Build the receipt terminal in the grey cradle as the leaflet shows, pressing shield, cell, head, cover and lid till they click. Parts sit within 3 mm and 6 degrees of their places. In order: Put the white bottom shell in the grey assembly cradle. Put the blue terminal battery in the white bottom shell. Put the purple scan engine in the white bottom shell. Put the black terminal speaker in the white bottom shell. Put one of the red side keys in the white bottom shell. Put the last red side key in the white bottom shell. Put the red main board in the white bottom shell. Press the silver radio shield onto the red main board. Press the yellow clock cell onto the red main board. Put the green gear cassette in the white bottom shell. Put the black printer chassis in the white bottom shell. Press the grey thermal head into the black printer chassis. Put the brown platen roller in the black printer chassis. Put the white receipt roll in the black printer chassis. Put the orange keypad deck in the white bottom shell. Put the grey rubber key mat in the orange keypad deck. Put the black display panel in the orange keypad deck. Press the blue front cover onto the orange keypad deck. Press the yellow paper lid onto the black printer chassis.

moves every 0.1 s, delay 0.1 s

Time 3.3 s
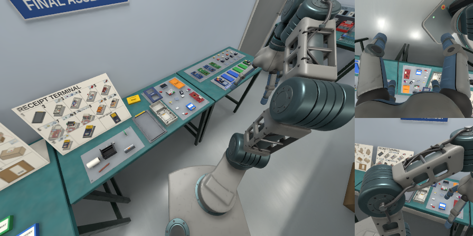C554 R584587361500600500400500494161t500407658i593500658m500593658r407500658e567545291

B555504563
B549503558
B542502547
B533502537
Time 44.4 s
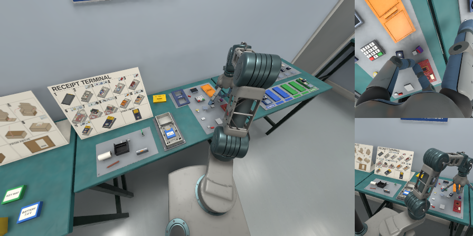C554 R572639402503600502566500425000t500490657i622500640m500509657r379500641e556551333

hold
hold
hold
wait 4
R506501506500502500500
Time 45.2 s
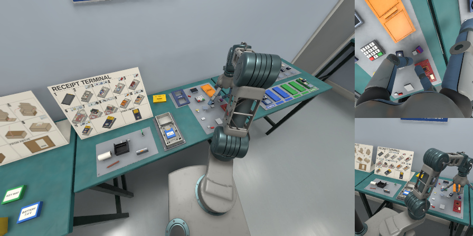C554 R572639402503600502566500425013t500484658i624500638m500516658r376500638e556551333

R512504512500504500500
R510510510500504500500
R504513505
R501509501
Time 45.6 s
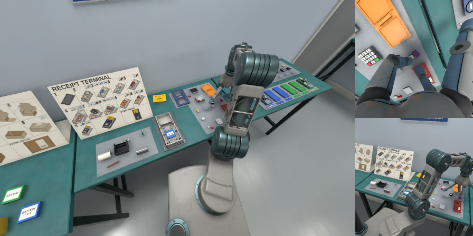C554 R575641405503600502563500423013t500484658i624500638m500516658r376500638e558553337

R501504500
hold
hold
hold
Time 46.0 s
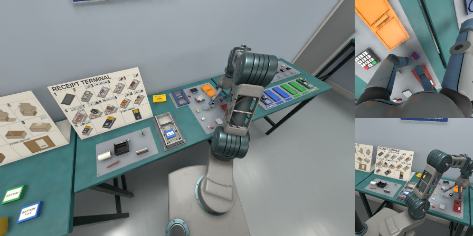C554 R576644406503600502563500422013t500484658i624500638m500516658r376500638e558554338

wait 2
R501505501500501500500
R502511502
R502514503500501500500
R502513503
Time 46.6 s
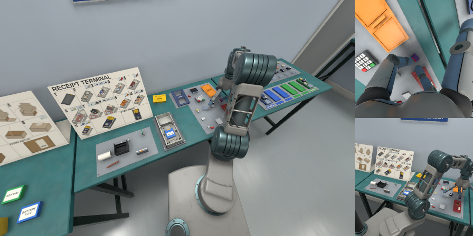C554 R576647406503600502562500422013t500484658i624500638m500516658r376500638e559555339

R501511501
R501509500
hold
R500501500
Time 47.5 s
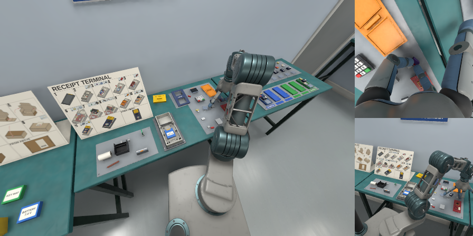C554 R577651407503600502562500422006t500487656i621500641m500511655r379500640e559556342

Ri496500503r505500504
Ri495500504r506500504
R500499500i497500502
R500491500i497500502r504500503
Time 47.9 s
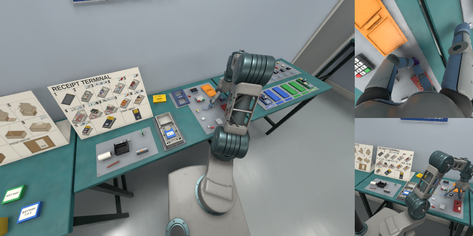C554 R577651407503600502562500422006t500487656i616500645m500511655r386500646e559556342

R499482499i497500502
R496474495500498500500i497500502r501500501
R491472491500496500500t500501502i510500492m500500502r488500490
R491481492500496500500i511500491
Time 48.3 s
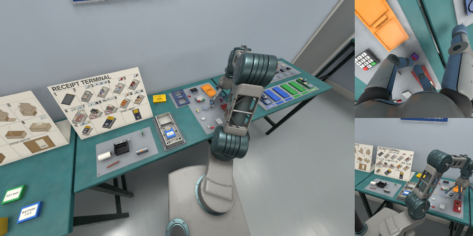C554 R576643406503600503563500423005t500487656i613500647m500511655r388500648e558554338

Rt500503501m500499502r490500492
Rt500505500m500497501
R500500500500500500500t500501500m500501500
Rt500494500m500506500
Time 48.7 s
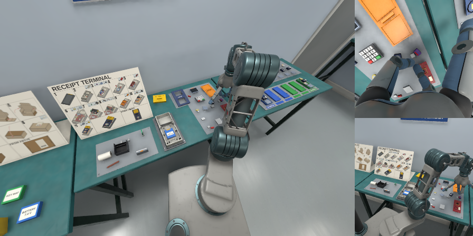C554 R574640404503600503565500424000t500491657i624500638m500510658r376500638e557552335

hold
hold
hold
hold
hold
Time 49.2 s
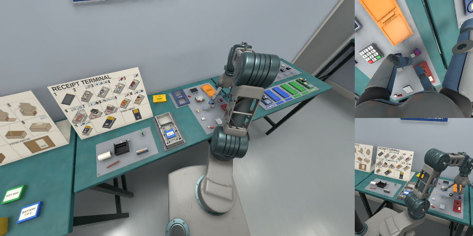C554 R574639404503600503565500424013t500484658i624500638m500516658r376500638e557552335

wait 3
R504503504500501500500
R507506507499503500500
R506510506
R502511502
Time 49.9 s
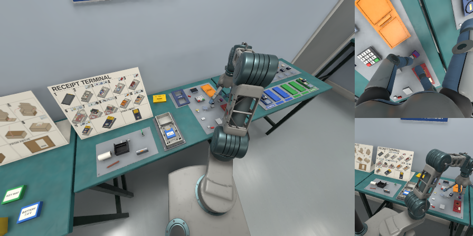C554 R576641406503600502564500423013t500484658i624500638m500516658r376500638e557553337

R500507500
hold
hold
hold
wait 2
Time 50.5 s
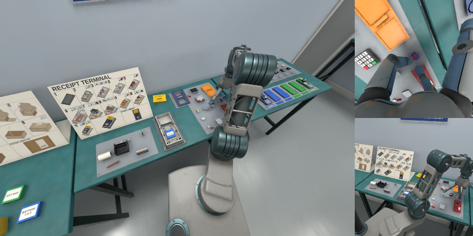C554 R576644406503600502563500423013t500484658i624500638m500516658r376500638e558554339

hold
R501505501
R502511502
R502514502
R502513502
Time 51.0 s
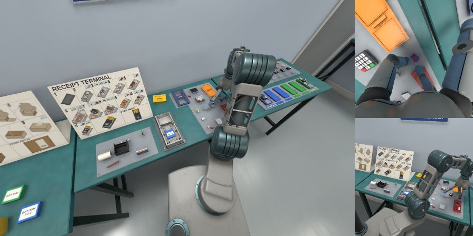C554 R576647407503600502563500423013t500484658i624500638m500516658r376500638e558555340

R501511501
R501509500
hold
R500501500
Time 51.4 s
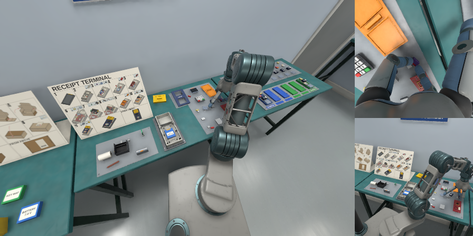C554 R577651407503600502563500423013t500484657i624500638m500516658r376500638e559556342

hold
Rm500499500
Rt500503499i498500502m500495498r502500502
Ri494500505r505500504
Ri493500506r505500505
Rt500502499i493500505m500496498r505500505
Ri494500505r506500504
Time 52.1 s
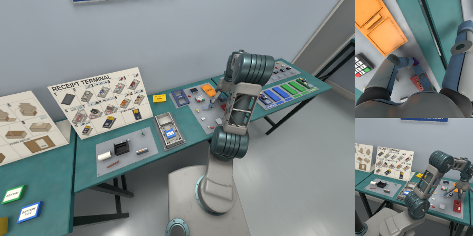C554 R577651407503600502563500423008t500486657i619500642m500513656r380500642e559556342

Ri495500504r502500502
R500496500i496500503m500499500r502500501
R500487500r504500502
R498477498500499500500r503500502
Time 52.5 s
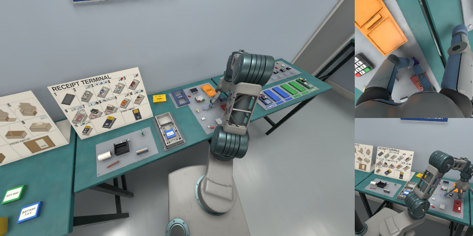C554 R577651407503600502563500423005t500487656i613500647m500511655r384500645e559556342

R494470493500497500500r503500502
R490476491500496500500t500502501i512500490m500499502r489500491
R493489494500497501500
Rt500503501i510500492m500498501
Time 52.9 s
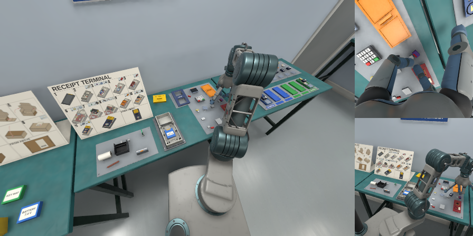C554 R574640405503600503566500425004t500488656i614500646m500510656r385500646e557553336

Rt500504501m500496501r496500497
Rt500504500m500496500
Rt500501499m500498499
R500500500t500499499m500500499
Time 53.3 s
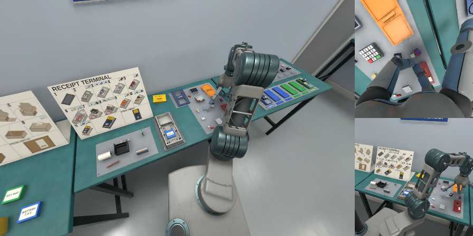C554 R574640404502600502567500426000t500491658i624500638m500508658r376500638e557552336

Rt500496499m500504499
Rt500494500m500507500
Rt500494500m500507500
hold
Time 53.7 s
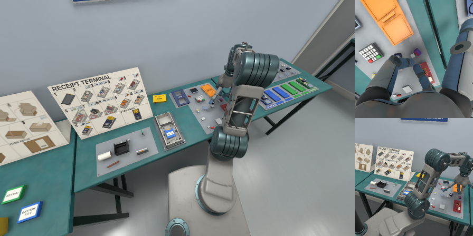C554 R574640404502600502567500426005t500488657i624500638m500511657r376500638e557552336

hold
hold
hold
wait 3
R503501503500503500500
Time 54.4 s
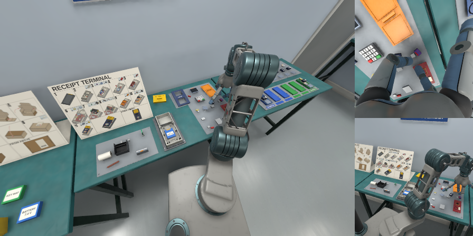C554 R574640404502600502567500426013t500484657i624500638m500516657r376500638e557552336

R505503506500505499500
R505508505500504499500
R502511503500502500500
R501509500
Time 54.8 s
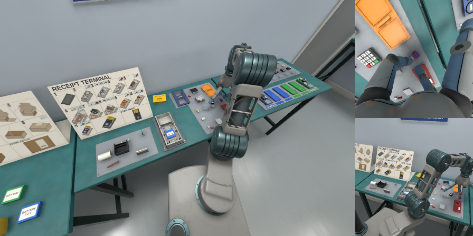C554 R575642406503600502563500422013t500484657i624500638m500516657r376500638e557554338

R500504500
hold
hold
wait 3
R502505501
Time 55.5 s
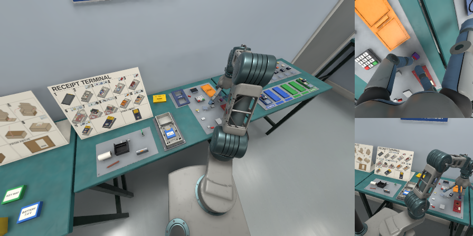C554 R575644406503600502563500422013t500484657i624500638m500516657r376500638e558554339

R503510502
R503513502500499500500
R502513502
R501512501
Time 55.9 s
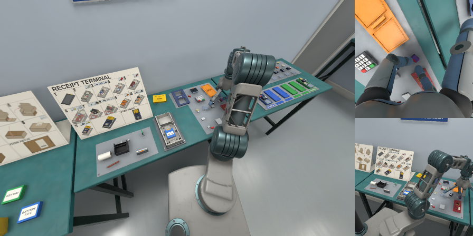C554 R576647407503600502563500422013t500484657i624500638m500516657r376500638e558555340

R501509501
R500504500
hold
hold
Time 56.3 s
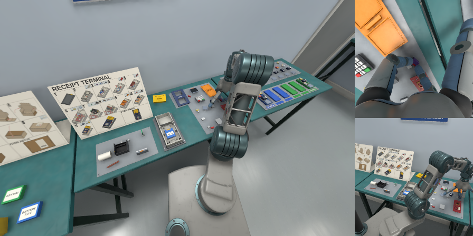C554 R577651407503600502563500423013t500484657i624500638m500516657r376500638e559556342

Rt500504500m500495500
hold
Rt500504500m500501500
R500501500t500505500m500502500
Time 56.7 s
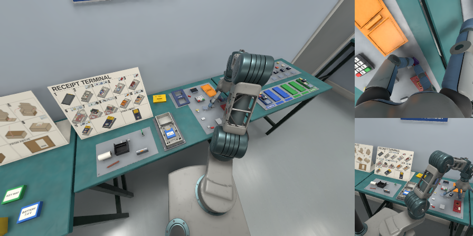C554 R577651407503600502563500423007t500487657i624500638m500513658r376500638e559556342

hold
Rt500504500
Rt500500499m500497499
Rt500501499i497500502m500494498r503500502
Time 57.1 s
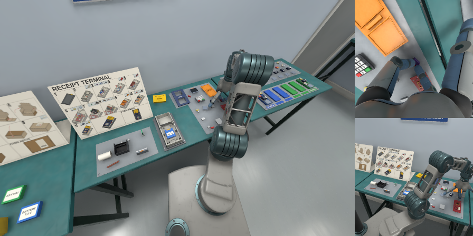C554 R577651407503600502563500423004t500492657i624500638m500515658r376500638e559556342

Ri495500504r505500504
Ri494500505r506500505
Ri494500505r506500505
Ri495500504r505500504
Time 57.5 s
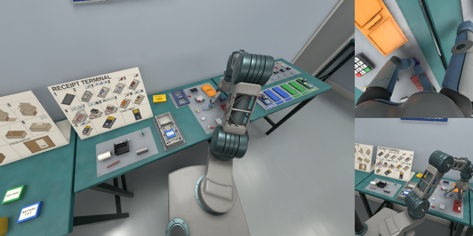C554 R577651407503600502563500423003t500491657i619500642m500513657r381500642e559556342

Ri494500504r506500504
R500500500
R500492500
R499482500
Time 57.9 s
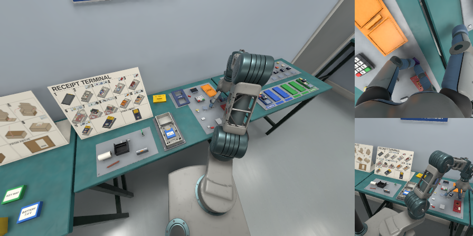C554 R577650407503600502563500423003t500491657i613500647m500513657r388500647e559556342

R495473496500498500500
R490471490500495500500
R478478478500490500500
R468488468500486500500
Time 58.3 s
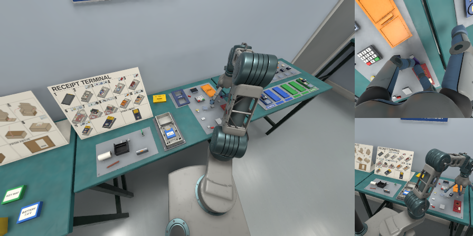C554 R574640404503600503567500426003t500491657i612500647m500513657r388500647e557553337

R462495463499483500500
R461499463499483500500
R461500462499483500500
R461500462499482501500e492494464
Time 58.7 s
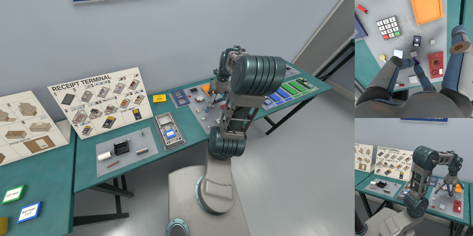C554 R558638389502600503583500444003t500491657i612500647m500513657r388500647e550547321

R461500462499482501500e495497464
R462500462499483500500
R461500462499483500500
R461500462499483501500
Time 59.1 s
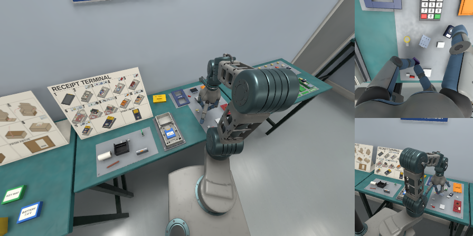C554 R541638372502600504595500468003t500491657i612500647m500513657r388500647e546545305

R462500462499483501500
R461500462499483500500
R460500462499483500500
R461500462499483500500
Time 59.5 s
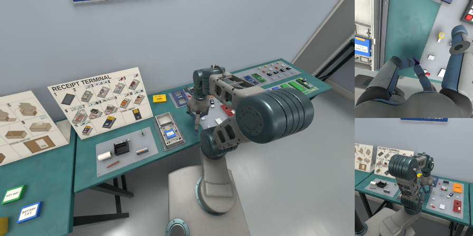C554 R524638356501600504600500493003t500491657i612500647m500513657r388500647e546548291

R464500465499483501500e519508492
R466500468499485501500e530503509
R467500467499485500500e529500521
R463500464499484500500e519499526
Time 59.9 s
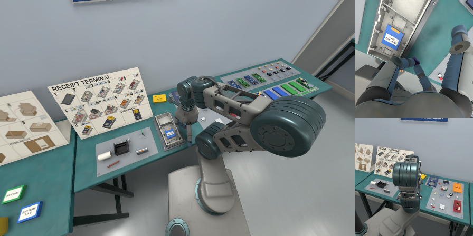C554 R509638341500600504599500517003t500491657i612500647m500513657r388500647e554551287

R464505466499485501500e507495529
R470512471499487501500e496491529
R480517481499491501500e490490523
R491517491e490492515
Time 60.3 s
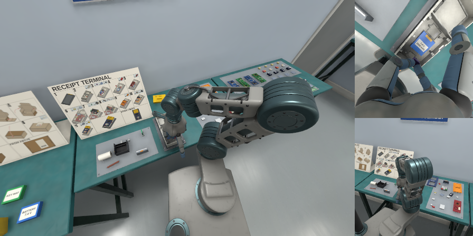C554 R497640329499600504594499535003t500491657i612500647m500513657r388500647e559550299

R498512498e493495508
R500506501500500501500e497497504
hold
R500500500
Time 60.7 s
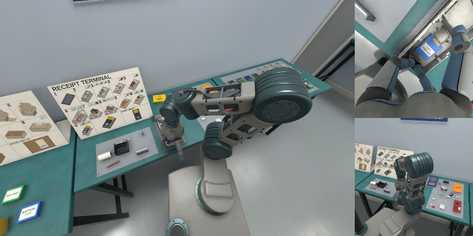C554 R494646327499600504592500539003t500491657i612500647m500513657r388500647e556547303

hold
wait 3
R501502500
R501504500
R501504500
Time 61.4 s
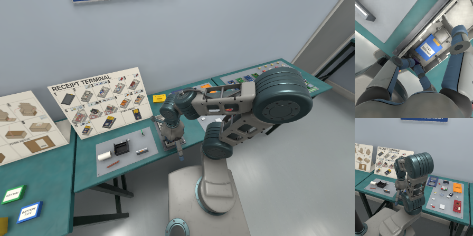C554 R495646327498600503592500539003t500491657i612500647m500513657r388500647e556547303

R500504500
R500504500e496497505
R500504500
hold
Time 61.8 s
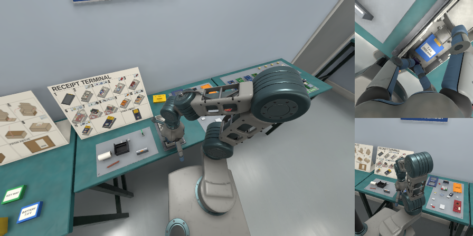C554 R495648327499600503592500539003t500491657i612500647m500513657r388500647e555546304

hold
R500500499
hold
Ri500500501m500497498r500500501
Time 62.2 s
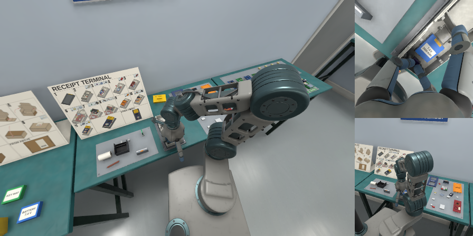C554 R495649326498600503592500539003t500491657i612500647m500513657r388500647e554546305

Rt500500499i503500498m500499499r497500498
Rt500496500i508500494m500502500r492500494
Rt500494501i511500491m500503501r489500491
Rt500494501m500503501
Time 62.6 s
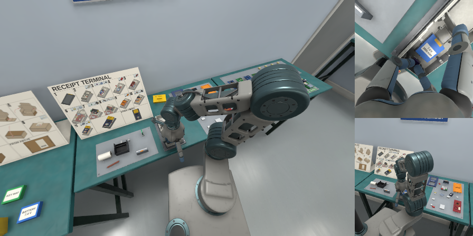C554 R495649326498600503592500539004t500490657i615500645m500513657r385500645e554546305

hold
Rt500496501
hold
Rt500497501
Rt500497501
hold
R499498501t500497501
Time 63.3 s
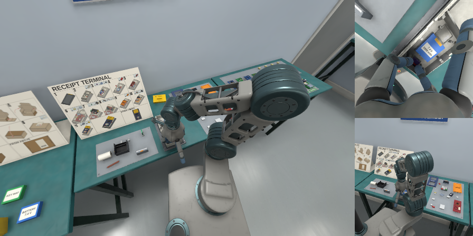C554 R495649326499600503592500539012t500485657i624500638m500515658r376500638e554546305

R499490501
R502481503500499500500t500497501
R512478514500494500500t500499500e515499495
R522480526500489500500t500501500m500501500e516498492
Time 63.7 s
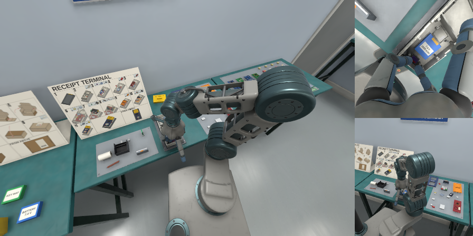C554 R496643328498600503591500541015t500482658i624500638m500515658r376500638e557547304

R531488535499484500500
R534495540500482500500m500502500
R535499542500482500500m500501500
R536500542500481500500
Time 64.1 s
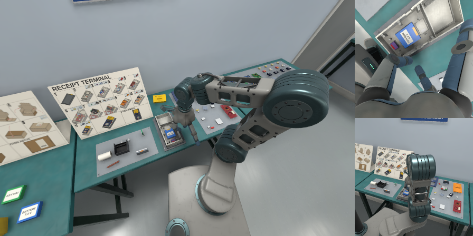C554 R509639343497600502579501561015t500483658i624500638m500517658r376500638e562546300

R536501542501481500500
R536501542501481500500t500499500m500501500
R536500542501481500500
R535500542501481501500
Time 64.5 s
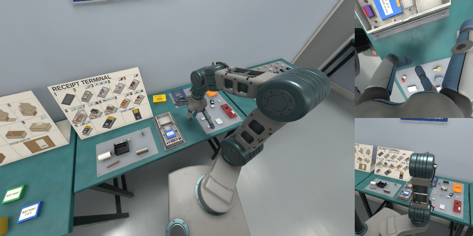C554 R524639361496600501559502581016t500482658i624500638m500517658r376500638e561545303

R535500542501482501500
R536500542501482500500t500499500m500501500
R536500542502481500500
R535500542502481500500m500501500
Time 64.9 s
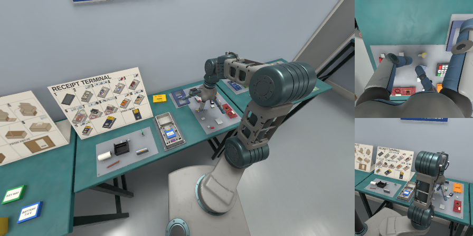C554 R540639379495600500535502594018t500482658i624500638m500518658r376500638e561547313

R535500542501481500500
R534501542501482500500
R532503539501483501500
R527506532502486501500
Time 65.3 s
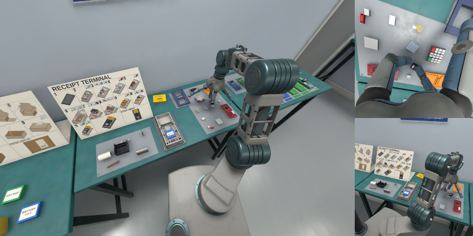C554 R555639397493600499508501600019t500481658i624500638m500519658r376500638e564552327

R516511519502491500500
R506513508
R500508502
R499503500
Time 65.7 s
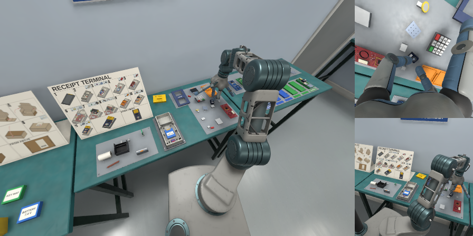C554 R561644404493600500497500600019t500481658i624500638m500519658r376500638e567557336

R499500500500500500500
hold
R500500500
Re503502499
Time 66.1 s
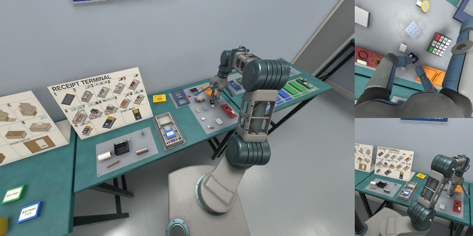C554 R561644404493600500497500600019t500481658i624500638m500519658r376500638e567557336

hold
hold
hold
R498505499
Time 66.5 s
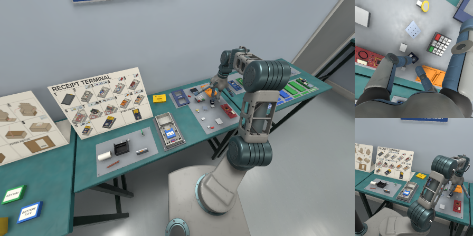C554 R561644404493600500497500600019t500481658i624500638m500519658r376500638e568557336

R496510498
R495513498
R497513499500499500500
R498512500
